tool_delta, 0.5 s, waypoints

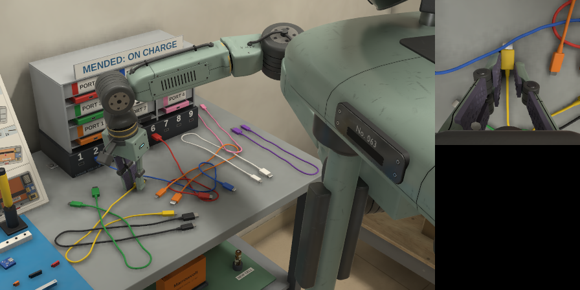R -172 715 1010, 9 98 15, 87 0 -49, 16. Base. Camera 737, 1 52 85, 100 -2 0

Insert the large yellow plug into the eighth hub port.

R486500451500500498484 B500500500
